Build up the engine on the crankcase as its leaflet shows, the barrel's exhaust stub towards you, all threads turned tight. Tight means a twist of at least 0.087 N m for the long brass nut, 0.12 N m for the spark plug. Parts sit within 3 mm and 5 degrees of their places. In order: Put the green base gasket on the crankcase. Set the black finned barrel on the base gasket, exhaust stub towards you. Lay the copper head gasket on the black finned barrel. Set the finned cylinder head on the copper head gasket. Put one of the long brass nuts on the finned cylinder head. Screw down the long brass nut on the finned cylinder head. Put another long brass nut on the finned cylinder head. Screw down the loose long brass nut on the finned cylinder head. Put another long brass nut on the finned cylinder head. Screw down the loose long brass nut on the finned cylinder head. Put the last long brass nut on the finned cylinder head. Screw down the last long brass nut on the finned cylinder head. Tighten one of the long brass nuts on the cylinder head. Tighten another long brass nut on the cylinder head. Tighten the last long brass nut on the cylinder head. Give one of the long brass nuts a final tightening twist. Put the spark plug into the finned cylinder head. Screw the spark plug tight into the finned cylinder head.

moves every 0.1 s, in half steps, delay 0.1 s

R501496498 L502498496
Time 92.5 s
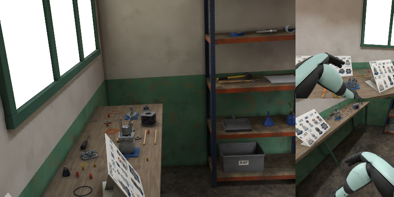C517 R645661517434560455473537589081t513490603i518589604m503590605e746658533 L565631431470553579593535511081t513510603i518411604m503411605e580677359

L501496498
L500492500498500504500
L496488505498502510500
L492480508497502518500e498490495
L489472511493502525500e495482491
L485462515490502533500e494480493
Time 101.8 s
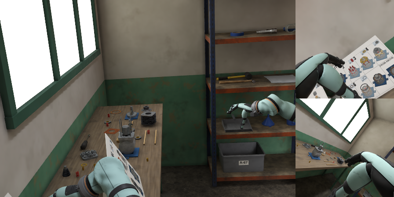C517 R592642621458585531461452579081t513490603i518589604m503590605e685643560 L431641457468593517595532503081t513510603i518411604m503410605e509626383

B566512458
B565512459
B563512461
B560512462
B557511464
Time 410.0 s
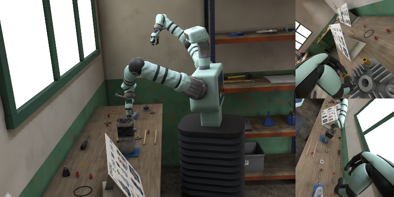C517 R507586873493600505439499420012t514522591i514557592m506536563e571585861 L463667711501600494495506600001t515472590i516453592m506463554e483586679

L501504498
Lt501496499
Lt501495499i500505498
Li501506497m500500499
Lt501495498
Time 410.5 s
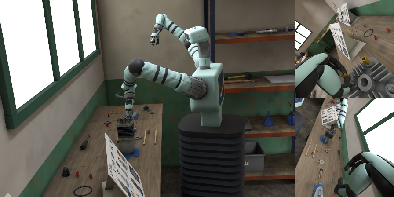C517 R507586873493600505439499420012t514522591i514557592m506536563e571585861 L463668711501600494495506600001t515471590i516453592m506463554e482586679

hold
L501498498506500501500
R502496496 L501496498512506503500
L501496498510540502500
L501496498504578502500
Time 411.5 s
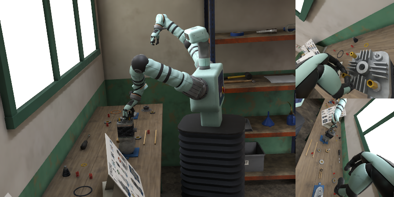C517 R507586873493600505439499420012t514522591i514557592m506536563e571585861 L463668710500600500572500569002t516471590i516453592m505462553e488580668

L502498496500594500500t500497499
L502498496500594500500i501504498m500501502
L502498496500594500500t500498499i501503498m500500502e536538400
L502498496501594498500t500499499m500500503e539554399
L500498496503588499500m500500503
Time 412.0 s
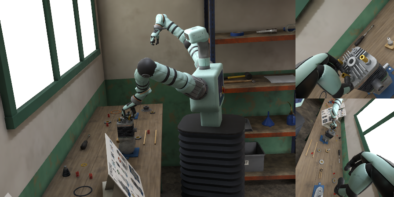C517 R507586873493600505439499420012t514522591i514557592m506536563e571585861 L462668711500600499599500484001t515471591i515452592m506463554e496583645

L500494496502554501500t500498499e523528456
L502490496502518501500t500496499i501506498
L502492496t500496498i501507497m500500498
hold
Lt500497499i501506497
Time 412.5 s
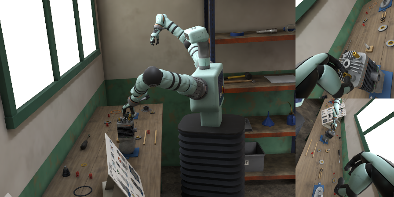C517 R507586873493600505439499421012t514522591i514557592m506536563e571585861 L462667711500600500583500444001t516471591i516452593m506463557e502589634

Lt499498499i500505497
Lt500499499i500503498
L502498496500494500500t500500499i500501499
L502500496500490500500t500501500i501500500
L501498498500488500500t500501500i500499500
L501496498500488500500t500502500i500498500
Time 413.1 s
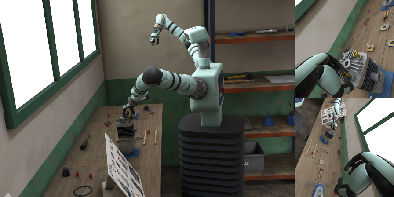C517 R507586873493600505439499420012t514522591i514557592m506536563e571585861 L462667710500600500585500447002t516472590i516452593m506463555e501590634

L503496497500488500500t500503500i500497500
L503498497500482500500t500506501i500493500m500500501
L503498499500448500500t499505500i499493499m500500504
L503498499500410500500m500500505
L502498501500394500500m500500505
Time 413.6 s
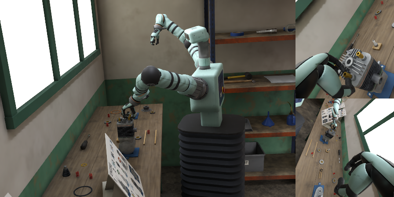C517 R507586873493600505439500420012t514522591i514557592m506536563e571585861 L462667710500600500595500470010t515477591i515445593m506463556e498589638

L502498501499392502500m500500504e450480602
L504498502499392502500
L504496500497392501500
L504496500498392499500
L504498500500392500500
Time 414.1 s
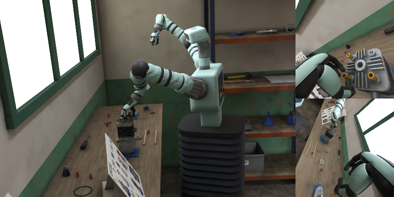C517 R507586874493600505439499421012t514522591i514557592m506536563e571585861 L463667711500600500575500566012t514478590i515443592m506463562e486586662

L503498499500390500500
L503498499498392499500
L503498499498394499500
L501498498500394500500
L501500498502394501500
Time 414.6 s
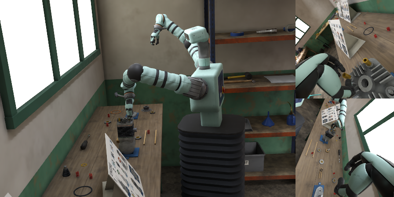C517 R507586873493600505439499421012t514522591i514557592m506536563e571585861 L463667711500600500480500598012t514478590i515443592m506463562e480593672

L501500498500394500500
L499498497500394500500
L500498496502394501500t500497500i500503500
L500498496502394501500t500495500i500505500
L500498496502394501500
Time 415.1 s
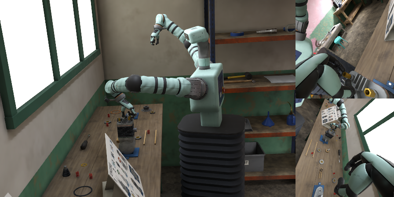C517 R507586873493600505439499420012t514522591i514557592m506536563e571585861 L463667712500600499405500532012t514478590i515443592m506463562e479606663

L500500496502392501500i500505500
L502498496502400501500i501505500
L501498498502438501500t500499500
Lt500498500i500500499
L500500500502498501500t500498500i500499499
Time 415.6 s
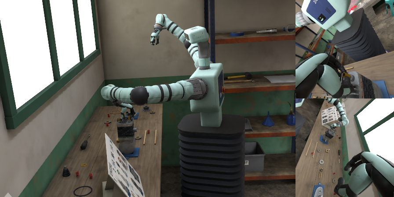C517 R507586873493600505439499420012t514522591i514557592m506536563e571585861 L462667711500600499415500447004t514473590i515450592m506463562e485615645

L500502500502508501500t500497500
L503500499502546501500t500499499i500504499
L503498497500588500500t500496497i501508497m500500498
L504498500500606500500t501492495i502512494m500500497
L504498502499610502500i502512494
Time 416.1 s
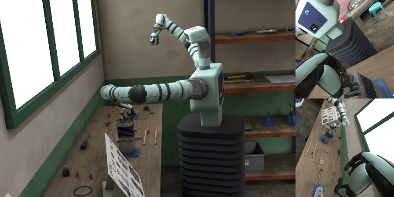C517 R507586873493600505439500421012t514522591i514557592m506536563e571585861 L462668711500600500402501478001t515470590i515450592m506463562e482613652

L503496499499610502500t501491496i502512494m500500497
L501496498499610502500m500500497
L502496496497610501500
L502498496497610501500t502492496m500500497
L500498496500610500500t502493496i498509495
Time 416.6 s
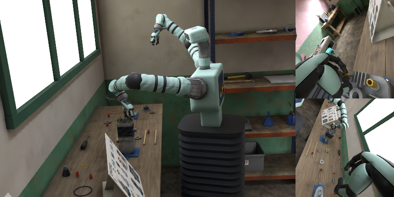C517 R507586873493600505439499420012t514522591i514557592m506536563e571585861 L463668711500600500431500573000t514470590i519452592m506463557e479601669

L500498496500610500500t503494497i498508495m500500498
L502496496500610500500t503495497i499507496m500500498
L502496496500610500500i501507496
L502498496500608500500i501506497m500499498
L502498496500608500500t501495498
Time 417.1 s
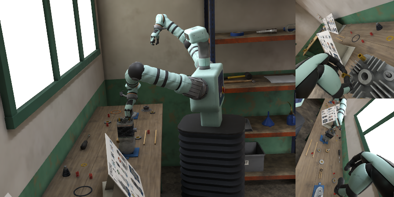C517 R507586873493600505439499420012t514522591i514557592m506536563e571585861 L463668711500600500530500595001t515471590i516452592m506463554e482589670

L500496496500608500500
L500496496500608500500
L500498496502608501500t500493497i501507497
L500498496502606501500
L500498496501606498500
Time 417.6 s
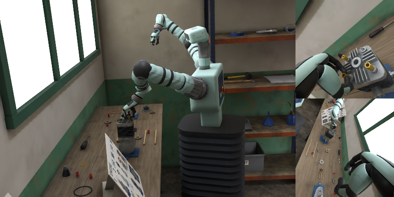C517 R507586873493600505439499420012t514522591i514557592m506536563e571585861 L462668711500600500598500521001t516471590i516453592m506462553e491586651

L500498496501600498500t500494498i500505498
L500498496504562502500t500495498
Lt500496499i500504498
Lt500497499m500500501
L500498496501498498500t500498499i501503498
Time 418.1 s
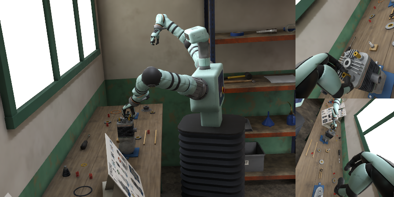C517 R507586873493600505439499421012t514522591i514557592m506536563e571585861 L462668711499600500589501454001t516471590i515452592m506462553e500590635

Lm500501502
L502498496m500501503
Lt500499499i500502499m500501502
L502496496500494500500t500499500i500501500m500499500
L502496496500490500500t500501500i500499500m500499498
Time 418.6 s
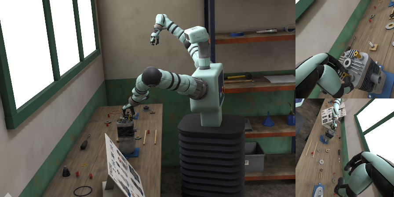C517 R507586873493600505439499420012t514522591i514557592m506536563e571585861 L462668711500600500589500454001t516471590i516452592m506463555e500590635

L502496496500490500500t500501500
L502496496500488500500t500502500i500498500
L503496499500488500500t500503500i500498500
L503496499500482500500t499506500i499493499m500500501
L503498499500448500500i499493499m500501504
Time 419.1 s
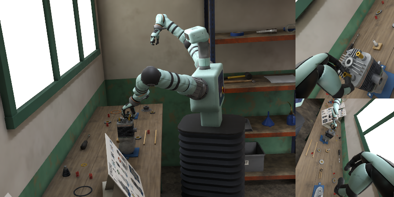C517 R507586873493600505439499420012t514522591i514557592m506536563e571585861 L462667710500600500593500464005t516473590i515450592m506462554e499589637

L503498499500412500500t499503500m500501506
L502498501500396500500t499501500m500501506
L502498501499392502500m500500505e452482601
L504496502497392501500
L504496500498392499500
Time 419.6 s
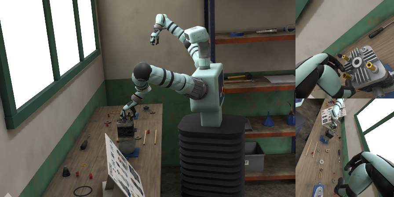C517 R507586873493600505439500421012t514522591i514557592m506536563e571585861 L462668710500600501591499540012t515478590i514443591m506463560e488586655

L504498500498390499500
L503498499498392499500
L503498499500392500500m500500501
L503498499500392500500
L503498499500394500500
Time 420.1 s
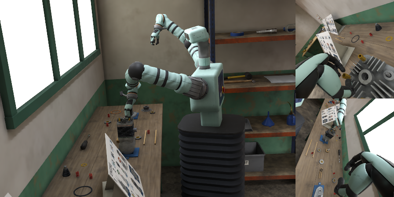C517 R507586873493600505439499421012t514522591i514557592m506536563e571585861 L463667711500600500510500599012t514478590i514443591m506463562e481590671

L501500498500396500500
L501500498500394500500
L501498498500394500500
L499498497500394500500
L500500496502394501500t500497500i500503500e503562442
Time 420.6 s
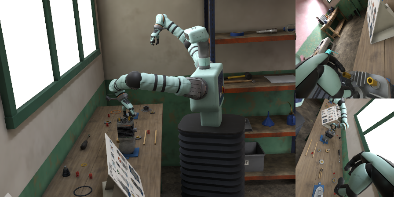C517 R507586873493600505439499421012t514522591i514557592m506536563e571585861 L463667712500600500420500559012t514478590i514443591m506463563e478602668

L500500496502394501500t500495500i500505500
L500498496502394501500
L500496496502394501500i500505500
L502498496502400501500i500505500
L502498496502438501500t500499500i500502500
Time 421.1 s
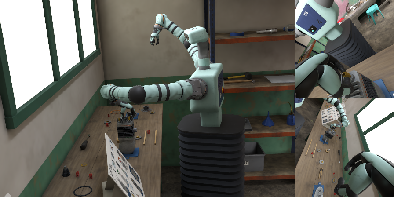C517 R507586873493600505439499420012t514522591i514557592m506536563e571585861 L462667711500600499408500462005t515473591i515448592m506463563e483616649

L501498498t500498500i500499500
L500502500502498501500t500498500
L500502500502508501500t500501500i500502500
L503500499502546501500t501499498i501505498m500500499
L504498500500588500500t501495497i502509496m500500497
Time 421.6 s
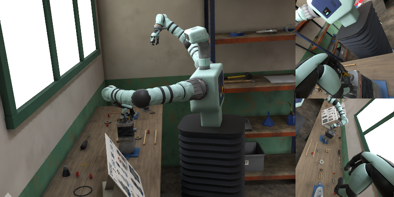C517 R507586873493600505439499420012t514522591i514557592m506536563e571585861 L462668711500600500420500440003t515471591i515448592m506463563e486618643

L504496500499606502500t501490495i502512494
L503496499499610502500i502511494m500500497
L503496499500610500500t501491496i502511494m500500497
L503496499500608500500
L503498497499610502500m500500497
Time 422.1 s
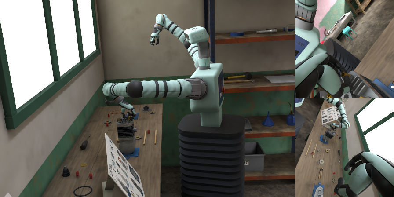C517 R507586873493600505439499420012t514522591i514557592m506536563e571585861 L463668711500600501405500530000t515470589i515451592m506463559e479609661

L502498496499610502500
L502498496497608501500m500500497
L502498496499608502500
L502498496500610500500t501492496i502510495m500500498
L500496496500610500500m500499498
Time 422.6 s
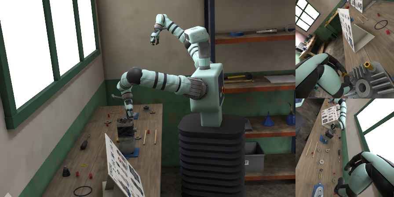C517 R507586873493600505439499420012t514522591i514557592m506536563e571585861 L463668711500600500478500598000t515470589i515451592m506463555e480595671

L500496496500608500500t501493496i502509495
L500498496500608500500i501508495
L500498496500608500500t501494497i501507496
L500498496500606500500i500506496
L500498496502606501500t500494498
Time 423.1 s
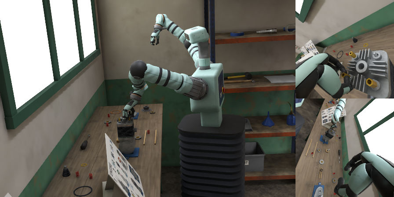C517 R507586873493600505439499420012t514522591i514557592m506536563e571585861 L463668711500600499574500567001t515471590i516452592m506462553e485586663

L500498496503606499500i501506497
L500498496501608498500
L500498496500600500500
L500496496502560501500
Li501506497
